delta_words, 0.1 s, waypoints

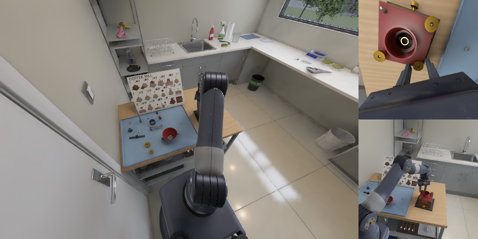R 164 643 691, 1 100 -1, -69 0 -73, 38. Base. Camera 748, 0 77 64, 100 0 0

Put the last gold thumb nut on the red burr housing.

R left 10 up 23 near 10 tipaway 0 open 4 B500500500
